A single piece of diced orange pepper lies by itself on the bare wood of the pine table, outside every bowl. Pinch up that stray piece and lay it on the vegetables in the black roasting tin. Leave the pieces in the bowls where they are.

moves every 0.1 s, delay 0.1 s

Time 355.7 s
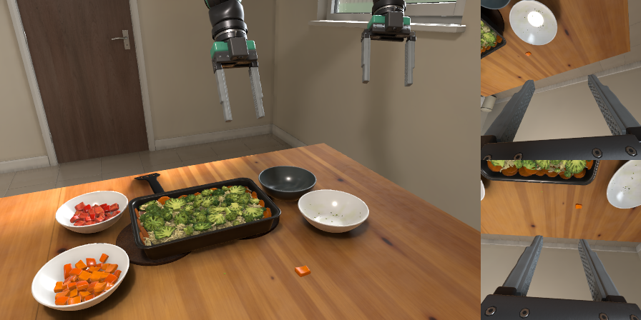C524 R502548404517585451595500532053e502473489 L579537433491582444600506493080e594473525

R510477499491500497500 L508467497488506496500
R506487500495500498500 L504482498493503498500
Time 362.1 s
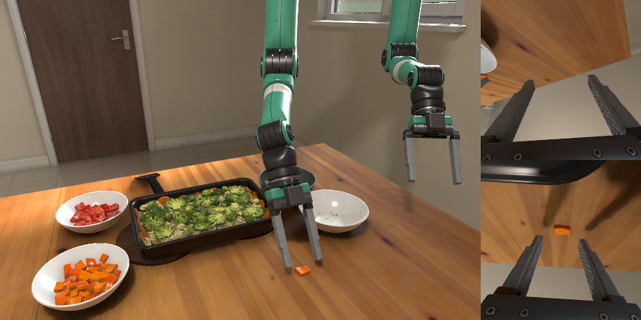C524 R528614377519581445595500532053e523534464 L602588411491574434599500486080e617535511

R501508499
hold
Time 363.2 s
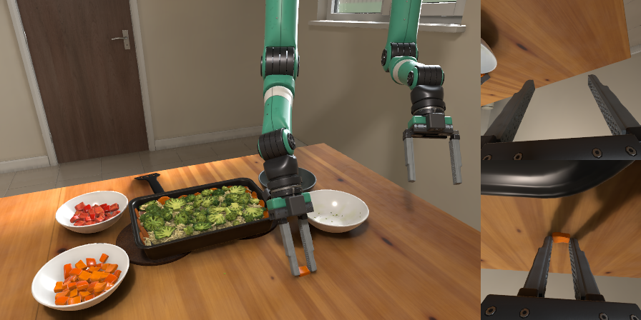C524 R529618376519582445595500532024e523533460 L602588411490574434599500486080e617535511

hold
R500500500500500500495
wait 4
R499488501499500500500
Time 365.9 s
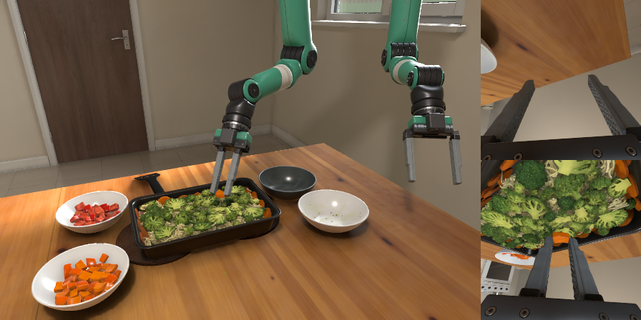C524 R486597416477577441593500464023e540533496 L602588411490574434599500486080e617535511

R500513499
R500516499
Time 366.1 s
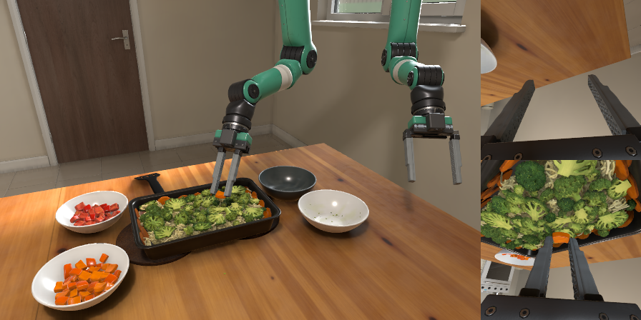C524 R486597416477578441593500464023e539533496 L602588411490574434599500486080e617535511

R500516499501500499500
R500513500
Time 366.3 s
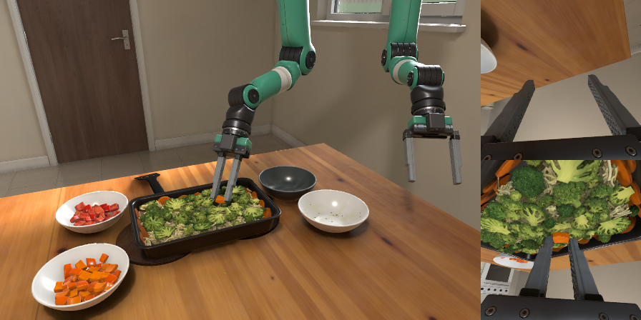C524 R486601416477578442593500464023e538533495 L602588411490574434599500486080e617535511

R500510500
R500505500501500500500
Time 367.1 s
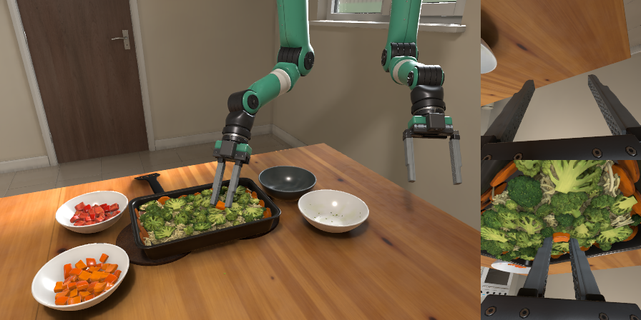C524 R486604416478579443593500464032e537533494 L602588411490574434599500486080e617535511

hold
hold
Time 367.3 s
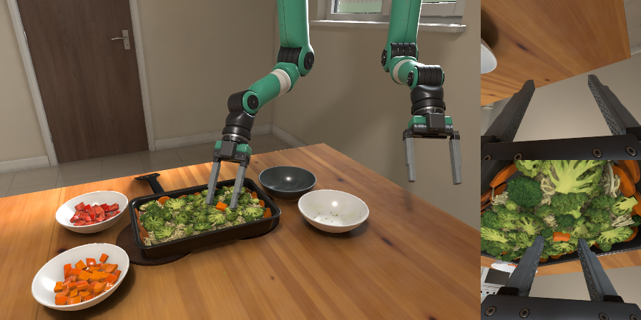C524 R486604416478579443593500464050e537533494 L602588411490574434599500486080e617535511

hold
R502494500
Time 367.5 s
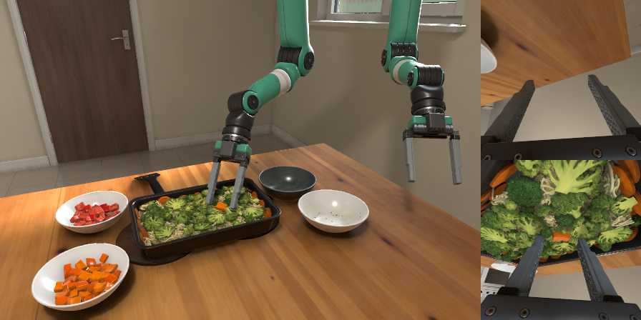C524 R486604416478579443593500464050e537533494 L602588411490574434599500486080e617535511

R504484499499500501500
R512474496498500501500
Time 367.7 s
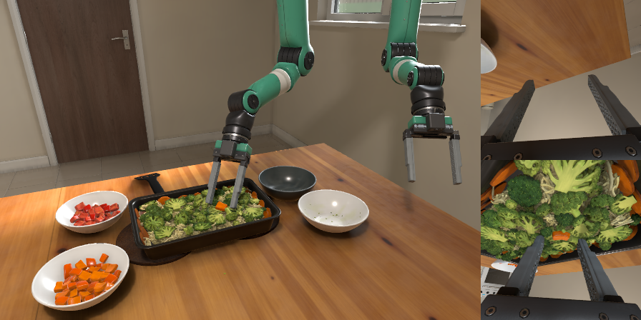C524 R487603416478579443593500464050e537533494 L602588411490574434599500486080e617535511

R521467492496500502500
R529467489496500501500
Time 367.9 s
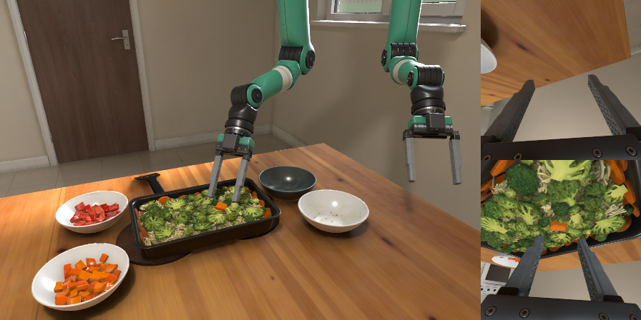C524 R489598415477578442593500464050e538533496 L602588411490574434599500486080e617535511

R531473488496499502500
R525482489496499501500
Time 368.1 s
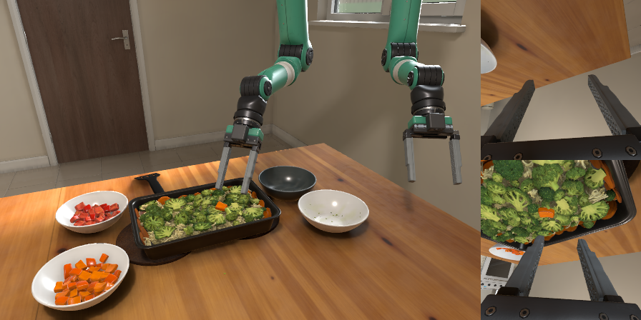C524 R494592413476576440593500464050e538532501 L603588411491574434599500486080e617535511

R515491493
hold
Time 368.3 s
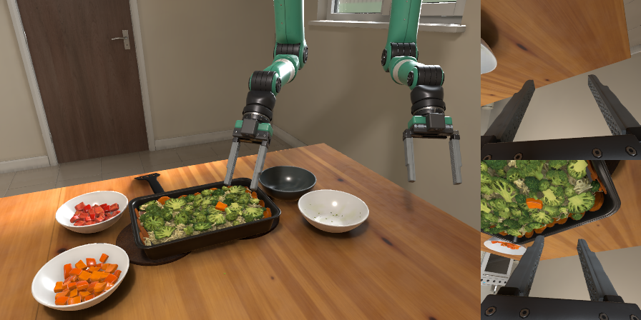C524 R498589411476575438593501464050e535531505 L602588411490574434599500486080e617535511

hold
hold
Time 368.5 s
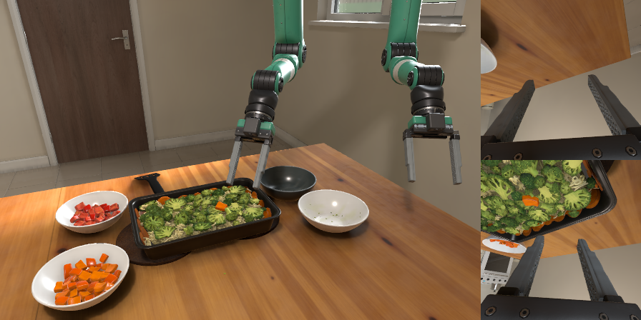C524 R499589411476574438593500464050e534531506 L602588411490574434599500486080e617535511

hold
hold
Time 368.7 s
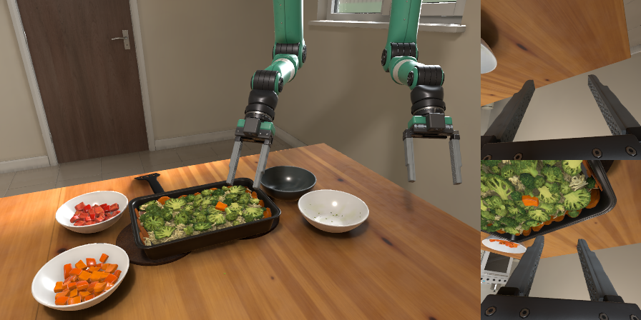C524 R499589411476574437594500465050e534531506 L602588411490574434599500486080e617535511

hold
hold
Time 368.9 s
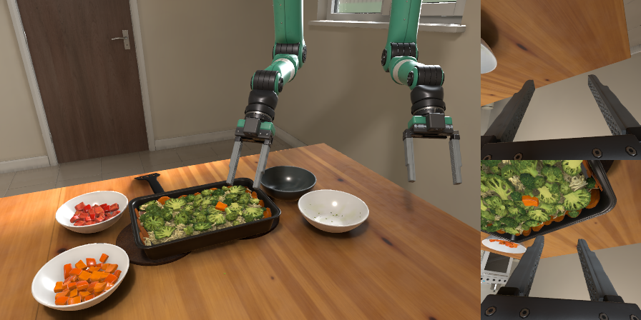C524 R499589411476574437594500465050e534531506 L602588411490574434599500486080e617535511

hold
hold
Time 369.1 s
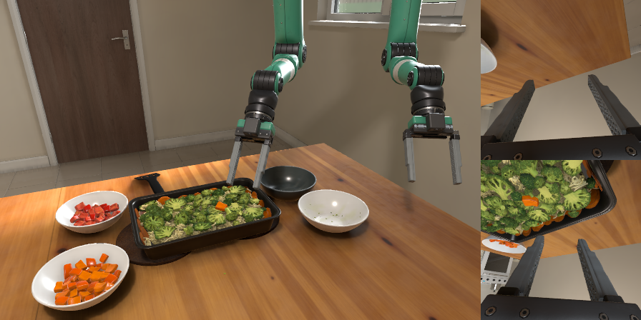C524 R499589411476574437594500465050e534531506 L602588411490574434599500486080e617535511

done
